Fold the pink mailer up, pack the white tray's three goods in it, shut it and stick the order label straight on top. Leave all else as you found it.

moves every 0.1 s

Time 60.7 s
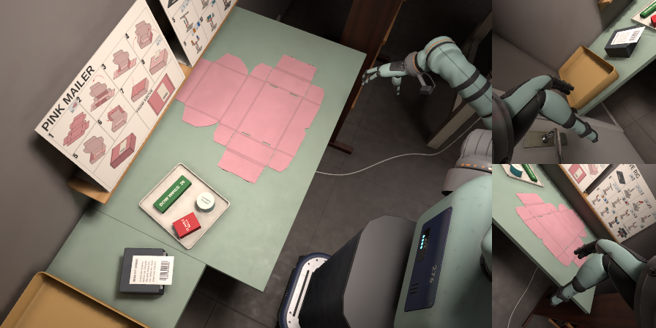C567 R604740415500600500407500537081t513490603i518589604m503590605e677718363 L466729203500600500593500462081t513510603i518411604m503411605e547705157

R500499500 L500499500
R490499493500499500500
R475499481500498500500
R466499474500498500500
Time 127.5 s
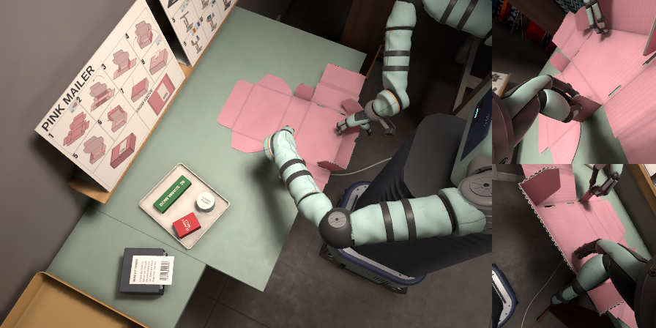C567 R595785402520598497403521515081t513491603i518588604m503588605e618692458 L535779388490599504464501407000t515464601i522454603m504452603e557713302

Lt501482492
Lt501481491i494514494m500506498
hold
Lt501479490i493514493
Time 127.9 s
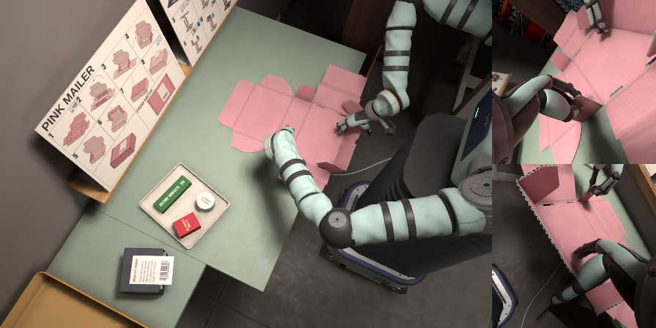C567 R595785402520598497403521515081t513491603i518588604m504588605e618692458 L535779388490599504465501406000t515465602i524456604m504453604e557713302

hold
hold
R499501501
R497505502
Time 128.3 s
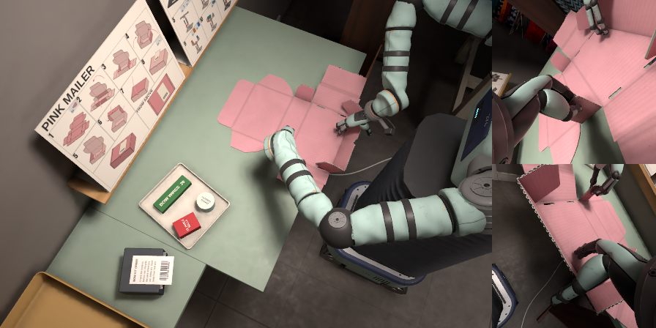C567 R595786402520598497403521515081t513491603i518588604m503588605e618692458 L535779388490599504464501407000t513463602i516454604m504452604e557713302

R492502504
R487495506
R484491507
R483492508
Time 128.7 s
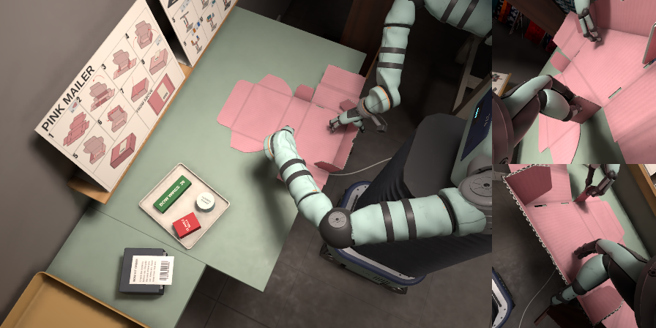C567 R589784404520598497403521515081t512490603i518588604m503588605e619691459 L535779388490599504464501407000t512463602i516454604m504452604e557713302

R487499506
R494506503i500499501 Lt505481490i501516492m500507497
R499511501t501502501
R501512500
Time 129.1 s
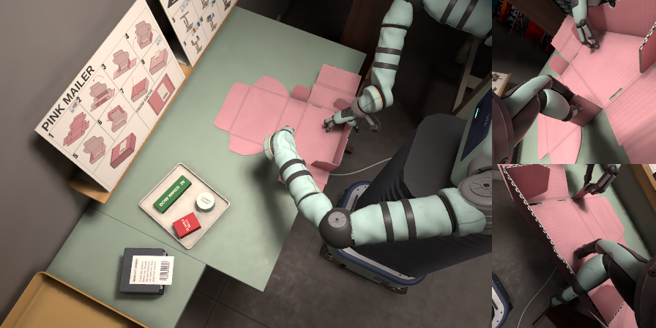C567 R585787406520598497403520515081t513489603i518588605m503587605e619692459 L535779388490599504464500407000t513463602i516454604m503453604e557713302

R502509500 L506497499501500503500
Rt500505501m500501501 L513497498503500507500e500493488
L517499496504500511500
Rt500506502 L520500494505500513500
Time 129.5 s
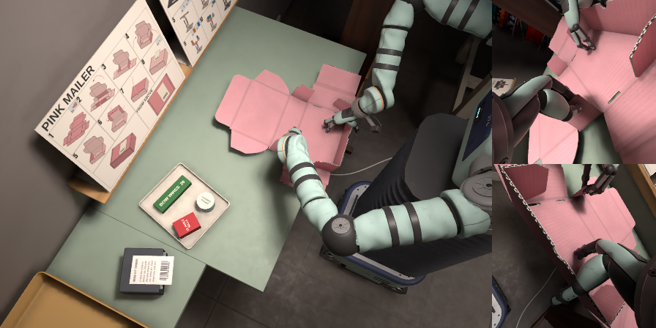C567 R585787405518598497403519515081t512491603i517587605m503586605e619693459 L539778387477597509465500406000t512463602i516454604m503453604e557710298

R502508501t501504501m500502501 L522502493507500514500
Rt501504501m500504501 L524504493507501514500
L524505494507501514500
Rt501502500i500501500m499510502 L523509494507501514500
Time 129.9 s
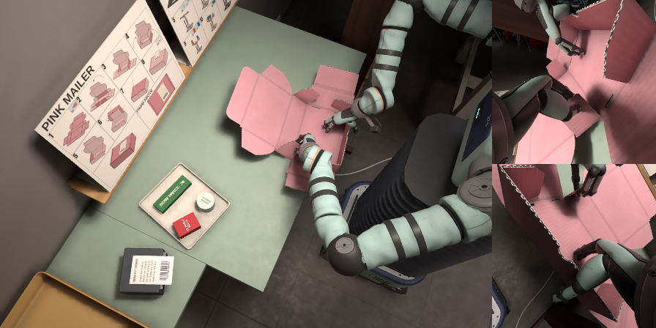C567 R585787405518598498403518515078t513494604i517587605m504582605e619694459 L547780384456588519464502407000t511463601i515453605m503453604e560713288

Rt501502500m499511502 L520512494507501514500t507482491i501518491
Rm499512501 L517515495506501513500t506482490i501517492
Rm499513500 L513516496505500511500
Rm499514500 L509516497504500510500
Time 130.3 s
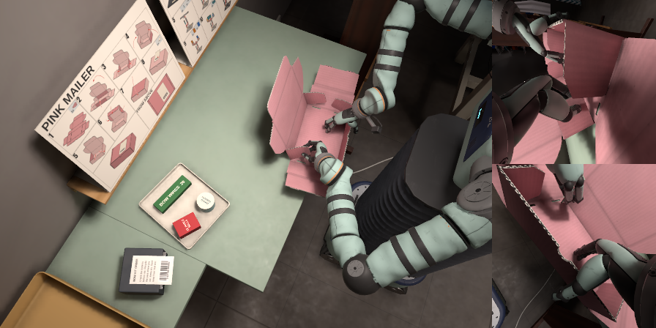C567 R586787405517599498403517515078t514495604i517587605m504583606e619694459 L553784381440576526464503407000t511463601i518452605m503454604e571729280

Rm499515499 L505512499503500506500
hold
Rt499497500m499516498 L501506501500501500500
Rt499496500m498517498
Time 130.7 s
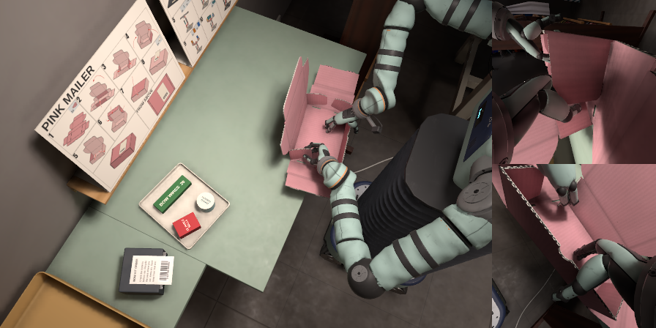C567 R586787405517599498403517515079t513494604i517587605m504584606e619694459 L553785381437573528463503407000t512463601i518452605m503454604e574733278

Rt499496500m498518498 L500505501
Rm498519497
R500507502499499496500
R498502499499494496500m499520496
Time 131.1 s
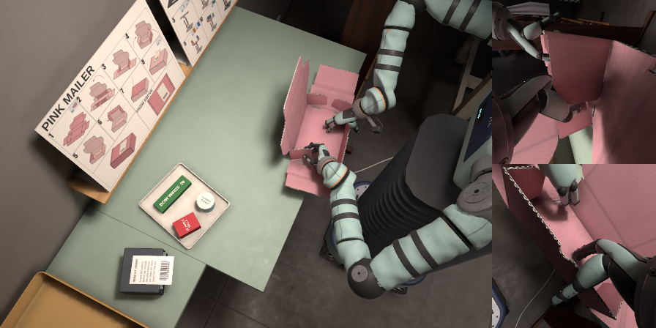C567 R586787405518598498402518513081t513490603i517587605m503586606e619694459 L553785381437573528463503407000t512463601i518452605m503454604e574733278

R497498497499490496500m499520496e497491496
R496498498499492497500m500514496
R495498500m501502499
R497502500m501489503
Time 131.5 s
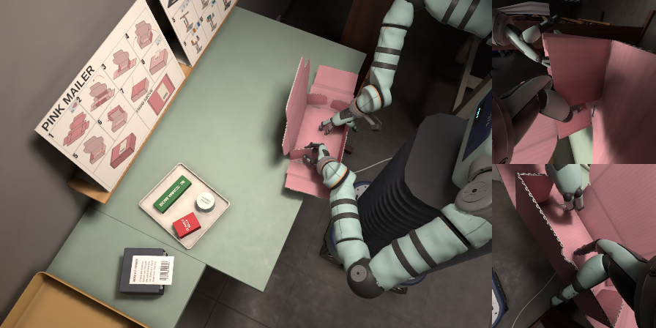C567 R584787404520598499402520504081t512489603i517587605m503603602e618691458 L553785381437573528463503407000t512463601i518452605m503454603e575734278

R500505500t500502501m501485503
R501505500t501501501m501486503
Rt500505502i500498501
Rt500510503i500495502m501489503
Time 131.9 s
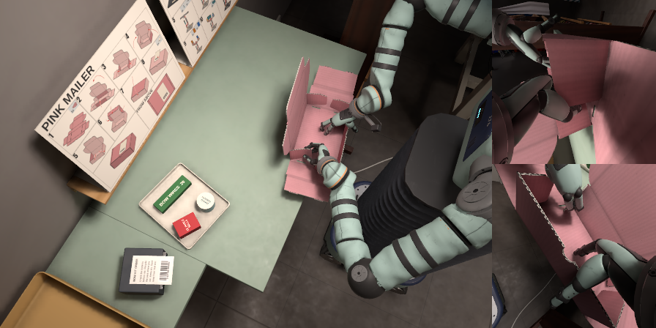C567 R584787404518598499402518504081t512488603i517586605m503597603e618692458 L553785381437573528463503407000t512463601i518452605m503454603e575734278

Rt501512504i500494502m501489503
hold
Rt501507502i500499500
Rt500502501i500502500m500493502
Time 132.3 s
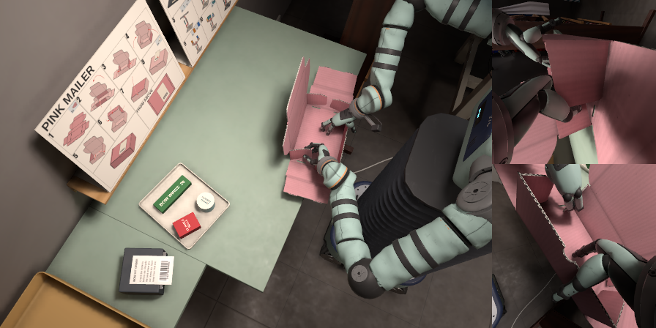C567 R584787404518598499402518504081t512494605i517581607m503594604e618692458 L553785381437573528463503407000t512463601i518452605m503454603e575734278

Rt501500500i500504499m500494502e508520509
Rt500499500e519540519
R501505501t501499500i500503499e524548518 Lt503482491
Rm501496501e527551513
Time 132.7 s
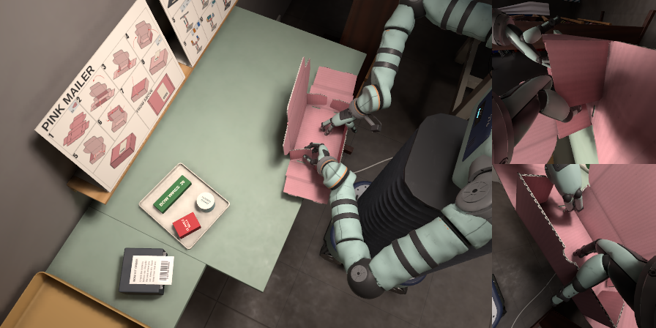C567 R584787404518598499402518504081t512490603i517584606m503593604e625705465 L553785381437573528463503407000t512463601i518452605m503455603e575734278

Rt501503501i500501500e529553507
Rt500505501i500499500m500495501e529553501
Rt500506502m500494502e530553494
Re530552487
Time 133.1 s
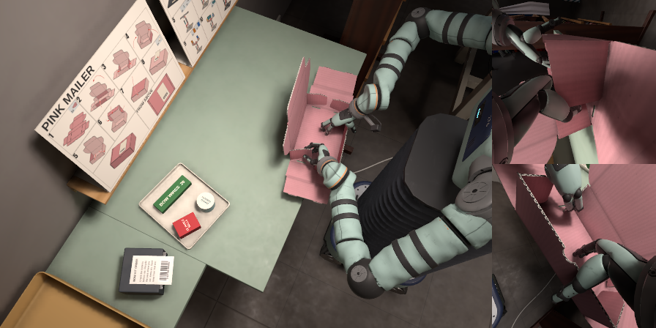C567 R584787404518598499402518504081t512493604i517583606m503592604e638728466 L553785381437573528463504407000t512463601i518452605m503455603e575734278

Rt500502501i500501500m500495502e530551479
Rt500501501i500502500m501496502e530550472
R501505501t500501500e522536475
Rt501500500i500501500m500496501e509517486
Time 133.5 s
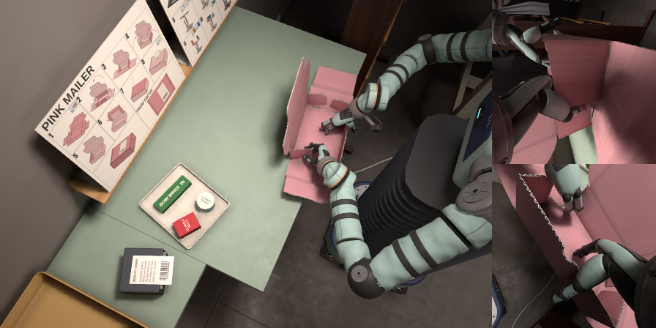C567 R584787404518598499402518504081t512493604i517584606m503592604e651747457 L553785381437573528463504407000t512463601i518452605m503455603e575734278

R501505501t500499500
Rt500499500i500502500
hold
Rt500501500 L500504500500500500500
Rt500505502i500499501m500495502 L501505497501497503500
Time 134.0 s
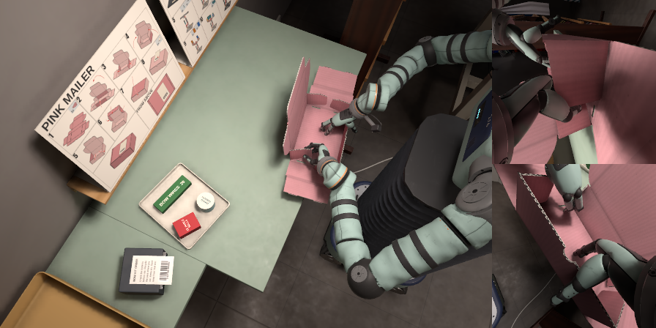C567 R584787404518598499402518504081t512490603i517585606m503593604e651748456 L553785381437573528463504407000t512463601i518452605m503454603e575734278

Rt500508502i500497501m500494502 L501506493502494506500
Rt500505502i500499501m500495502 L501508489503493508500
R501503501t500503501i500501500m500495502 L502510488503493509500
R502494500t500501500 L500507493502494507500
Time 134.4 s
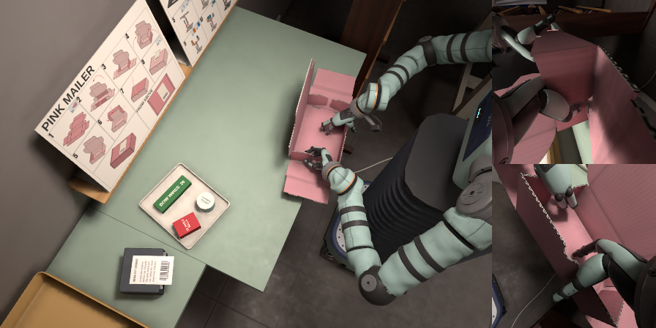C567 R584787404518598499402518504081t513494605i517583606m504593604e651748456 L554787377428565524471504404000t512462601i518453605m503453604e584742274

R503483500500500497500t500499499i500503499m500495501 L498504497501497503500
R505468499t500497499i500504499m500498500
R508458498i500503499m500498500
R509458501500497500500t500498500m500499500
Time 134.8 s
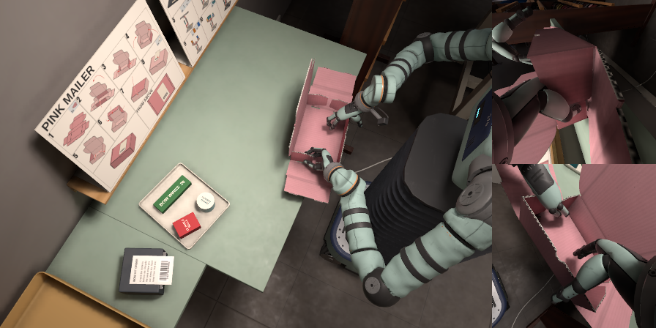C567 R587775404520598499402520504081t513492604i517586605m504588605e648745458 L554786377427564523473504404000t511463601i518453605m503453604e586744274

R508464506500495501500t500501501i501500500m500498500
R507478515500495502500
R508491523499495501500t500502501i500499500m500498500
R509497527499495501500t500505501
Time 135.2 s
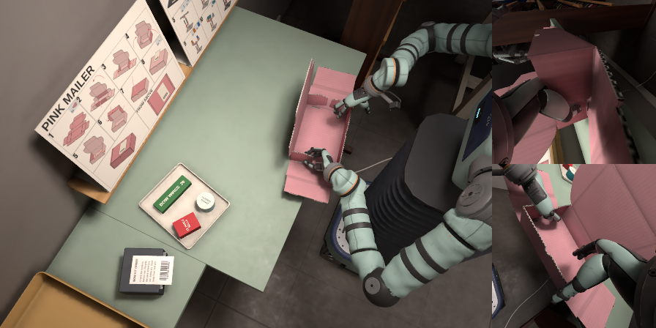C567 R590765410517598500402517496080t513493604i518584606m504586605e651740465 L554786377427565523474504404000t511463601i518453605m503453604e586744274

R509498528500494502500t500503500i500502499m500498500
R511499536500492503500t500503501i500502499
R513499545499490504500t500511502i500497500m500496500e547492522
R515499549499490504500t500502500i500501499e550490520
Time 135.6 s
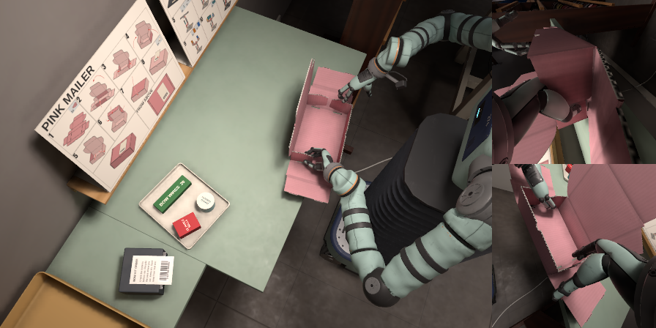C567 R595765427513599501402513484071t513498606i518580607m504584605e668738475 L554786377427565523473504404000t511463601i518453605m503453604e586744274

R515499549499490504500i500503498m500495500e547486517
R514500549499489504500t500497498i500505498e544484514
R514500549500489504500t500500499i500502498m500495500e540483510
R514502547500489504500t500503499i500498498m500497500e535485506
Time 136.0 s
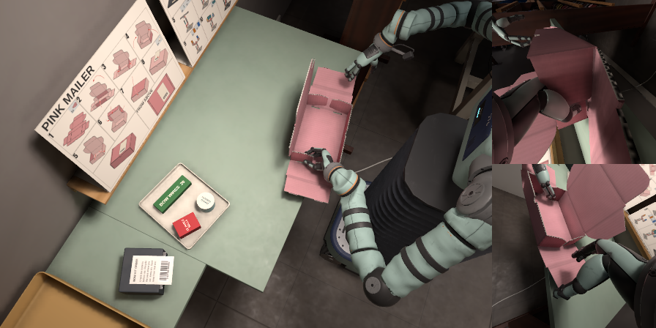C567 R601765449506600500405506468067t513499605i517580607m504578605e688731481 L554786377427565523473504404000t511463601i518453605m503453604e586744274

R513506542500490504500t500505500i500503499e528491502
R508517527500491504500t500516500i500496501m500494500
R504525512500491503500t500502500i500498499m500498500
R501517504i500499499
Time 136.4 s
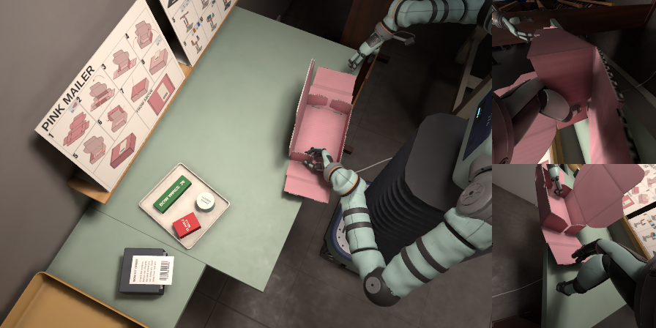C567 R605772462500600499411500454053t513509605i517576607m504574605e697731480 L554786377427565523473504404000t511463601i518453605m503453604e586744274

R500505500i500501499
Rt500501500m500499500
Rt500499500i500497500m499500500
R499499499
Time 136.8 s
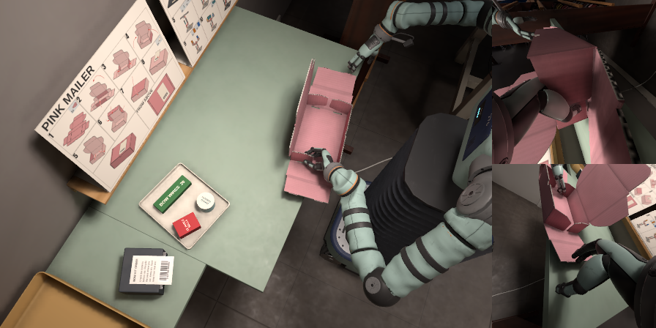C567 R605774462500600500411500454057t513505604i517576606m503574605e697732479 L554786377427565523473504404000t511463601i518454605m503453604e586744274

Rm500501500
R500499501500504500500
R500498503500512500500
R500498505500517500500
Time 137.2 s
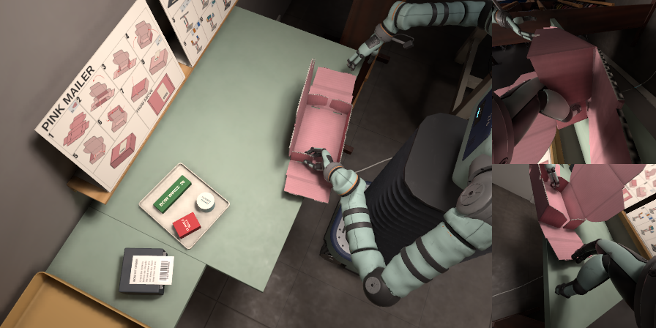C567 R605774463500600500406500465058t513504604i517575605m503575605e698732479 L554786377427565523473504404000t511463601i518453605m503453604e586744274

R500500507500518500500
R500504505500516500500
R499511503500511500500
R499519501500506500500e502516489
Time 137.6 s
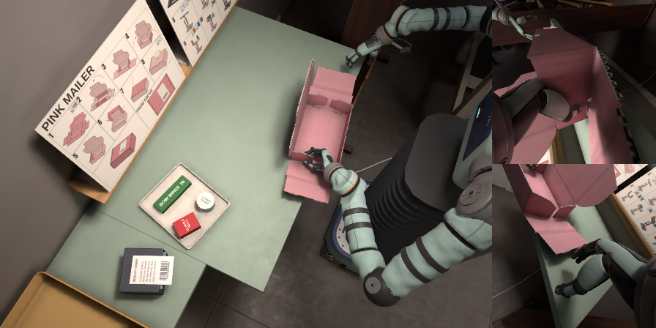C567 R605777466500600499401500484058t513504604i517575605m504575605e700734477 L554786377427565523473504404000t511463601i518454605m503453604e586744274

R500526500501503500500
R498521491501500500500
R492508476
R490492469500496500500
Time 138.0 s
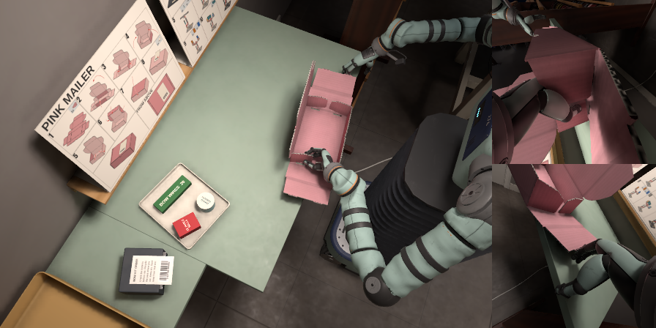C567 R603784460500600500401500485057t513504604i516572606m504575605e699741472 L553787377427564523474504404000t512463601i518453605m503454604e586744274

R490477471500492500500
R488468475500489500500
R484464476500487499500i502505499e472490511
R482469479500486499500i503504499
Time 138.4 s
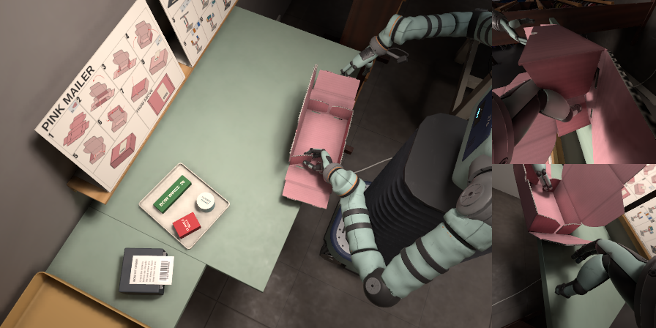C567 R597771449500600500405500469058t513504604i517575605m504575605e690738476 L553787377427564523474504404000t512463601i518453605m503455604e587744274

R484481484500487500500
R487488487500489500500
R488490487500489500500
R488491487500488500500 Lm501504498
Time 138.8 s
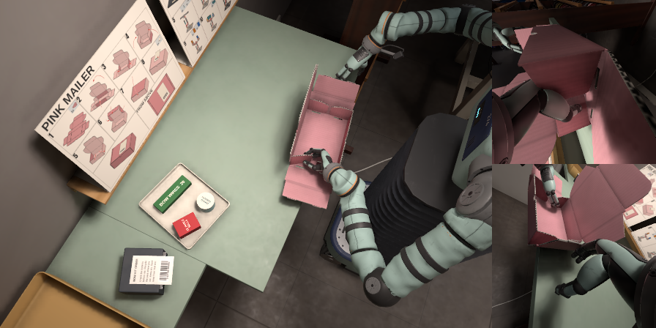C567 R591766444500600500412500452059t513504604i519576605m504575605e680736478 L553787377426564523474504404000t512463601i518453605m503455604e587744274

R487492486500487500500i500500501
R486493486500486500500i499499501
R486493486499486500500
R488494486499487500500i499499500
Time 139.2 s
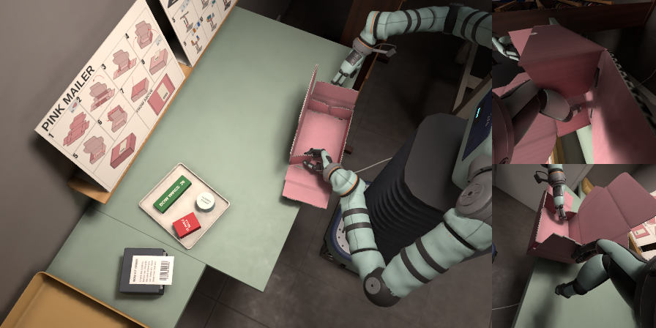C567 R585764438500600500424500435058t513504604i518575606m503575605e669734477 L553787377426564523474504404000t512463601i518453605m504454604e587744274

R491496486500488500500
R493498486500489501500
R494498486500490501500
R493500484500489500500i500499500m500499500
